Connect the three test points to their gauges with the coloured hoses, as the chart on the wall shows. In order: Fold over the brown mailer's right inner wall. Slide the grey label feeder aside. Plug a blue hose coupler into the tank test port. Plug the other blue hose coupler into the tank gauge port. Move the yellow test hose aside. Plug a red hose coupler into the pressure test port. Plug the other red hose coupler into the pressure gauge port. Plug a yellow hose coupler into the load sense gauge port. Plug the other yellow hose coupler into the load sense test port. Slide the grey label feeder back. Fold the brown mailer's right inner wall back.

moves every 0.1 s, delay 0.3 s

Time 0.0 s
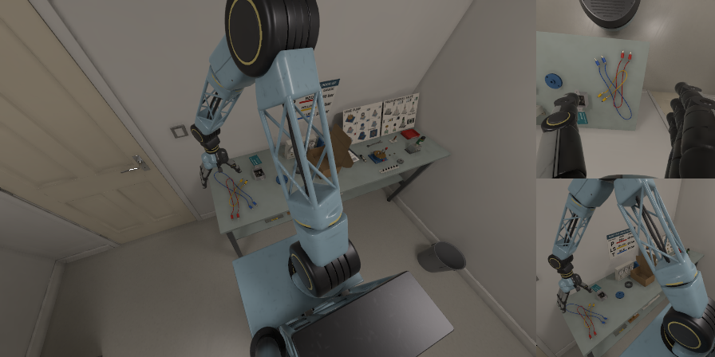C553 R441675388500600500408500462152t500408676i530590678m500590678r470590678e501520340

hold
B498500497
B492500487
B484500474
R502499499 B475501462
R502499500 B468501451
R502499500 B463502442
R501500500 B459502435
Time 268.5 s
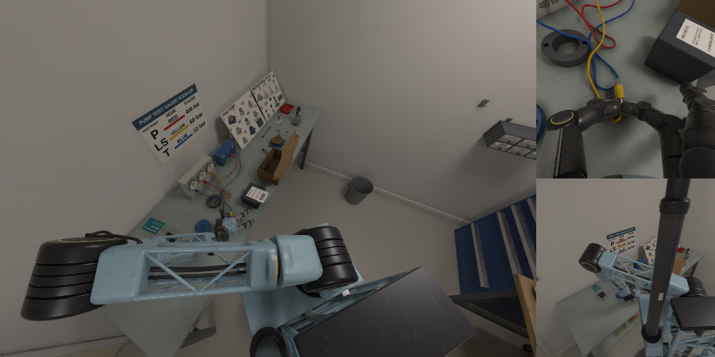C553 R449737359506569572599488504000t500481659i530596676m500501659r470611667e417587265

Rm500492495r500492504
Rr500492504
R500500500
hold
R500500500501502500500
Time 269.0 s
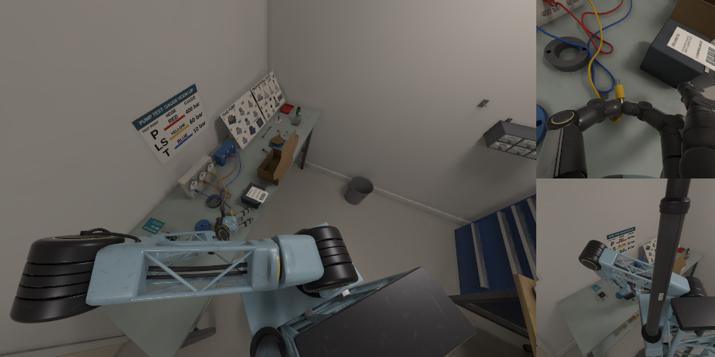C553 R450733359506569572599488504000t500481659i530594677m500502660r470599674e418582265

R500500500501505500500
R500500499500510500500
R501499499500513500500
R501500498500512500500t500508495i500501499m500490494
R499500498500510500500t500510495m500488493e502518465
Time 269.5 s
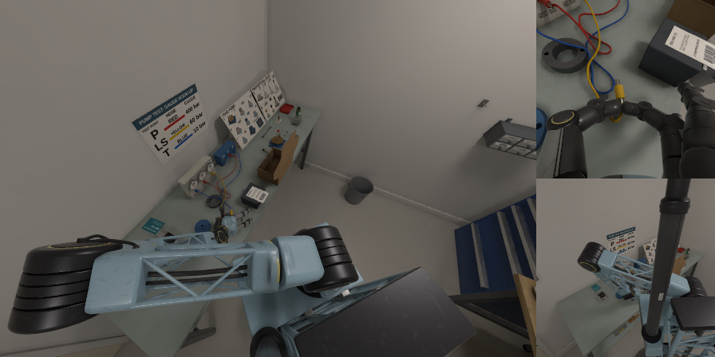C553 R450733359509568572599488498000t500481659i530594677m500502660r470595676e418584262

R498501499500508500500t500511494m500487491
R499501500500507500500t500512493m500485490e499496508
R501501500500507500500t500509495i500499501m500488493r500499501e498486526
R502500500500509500500t500507496m500492495e498479538
R501500499500513500500r500499500e500475550
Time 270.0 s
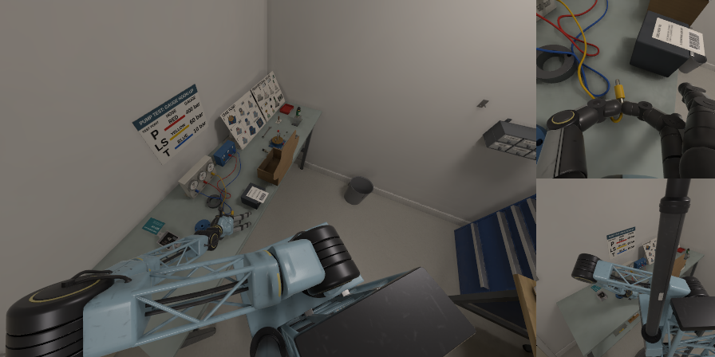C553 R450733359522568569597489480000t500482659i530595676m500502660r470595676e419590247

R500500499500517500500t500508495m500491494e501475559
R501500499499520500500
R501500499499521500500t500509495i500501499m500489493r500501500
R500501499499522500500t500510494m500487492
R500501498500523500500t500511493m500485490
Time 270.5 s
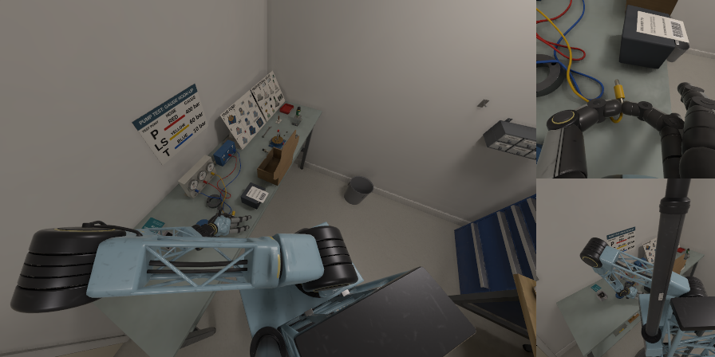C553 R450733358537568563590489458000t500482659i530594677m500502660r470594677e419581268

R501501499500523500500t500512493m500484489e507498546
R502501500500522500500t500513492m500482488
R503503502499518500500
R505507504499514500500e507505541
R507511507500510500500e507508540
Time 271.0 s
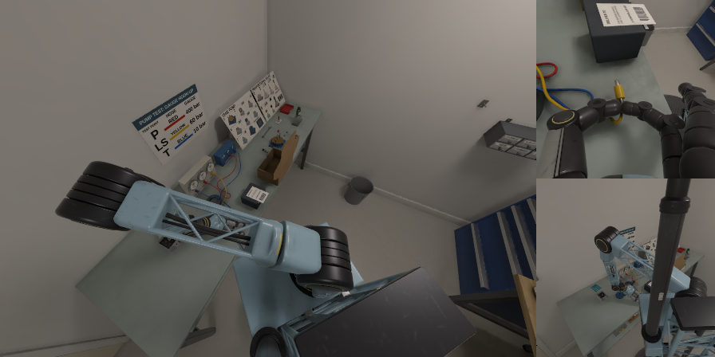C553 R451734356559568543567489426000t500482659i530595676m500502660r470595677e422575296

R509512508t500512493i500499501m500485490e505510529
R508512507500502500500t500510494m500487491r500499500
R507510505t500507496i500498501m500492495r500498500
R505509504t500508495i500499500m500490494r500497501
R505508503t500509494m500488492r500497502
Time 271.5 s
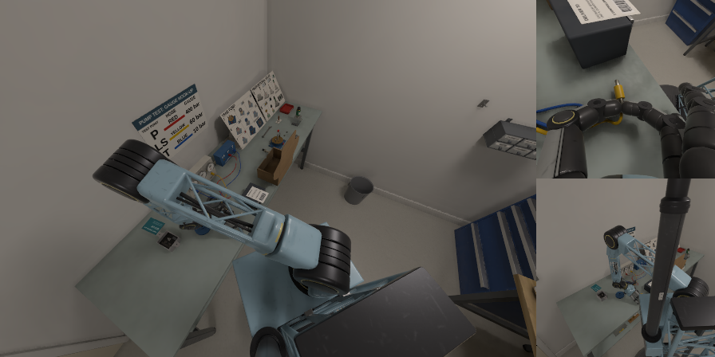C553 R454738358566568531552489415000t500482659i530595676m500502660r470595676e425578315

R504506502t500511494i500501499m500486491
R503505501t500512493m500485490
Rt500513492m500483488
Rm500482487
R500500500500500500500t500513492
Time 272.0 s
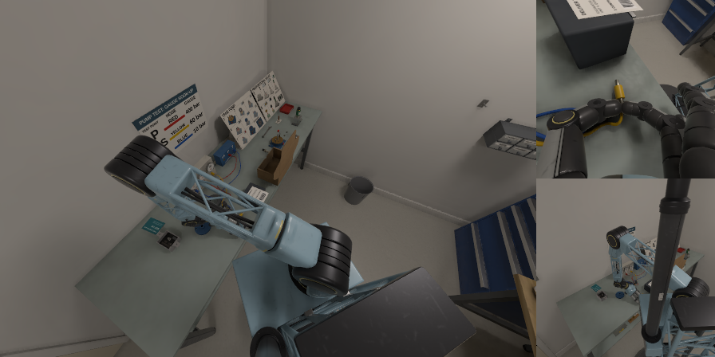C553 R455740360567569527550485415000t500482659i530593676m500502660r470601673e426580321

hold
Rr500496502
hold
Rr500497501
hold
